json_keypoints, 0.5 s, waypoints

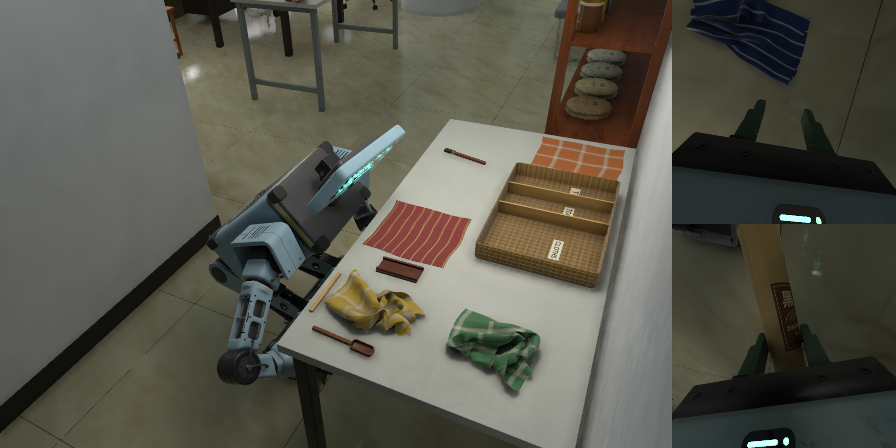R 289 -279 265, -18 0 -98, 93 34 -17, 44. L 431 204 149, 35 1 -94, -2 -100 -2, 51. Base. Camera 1001 -1254 1825, -41 69 -60, 88 47 -7
{"right": {"points": [309.9, -279.6, 383.0, 259.2, -290.3, 270.1, 318.2, -268.7, 259.6]}, "left": {"points": [389.1, 202.6, 261.9, 430.0, 168.1, 148.8, 431.6, 238.9, 149.9]}, "base": [0.0, 0.0, 0.000]}

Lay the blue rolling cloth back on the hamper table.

{"right": {"points": [310.3, -279.8, 383.3, 262.2, -289.3, 270.0, 315.7, -269.8, 260.4]}, "left": {"points": [429.9, 204.0, 205.8, 474.1, 170.7, 94.1, 480.5, 238.1, 97.1]}, "base": [0.0, -0.1, 0.000]}
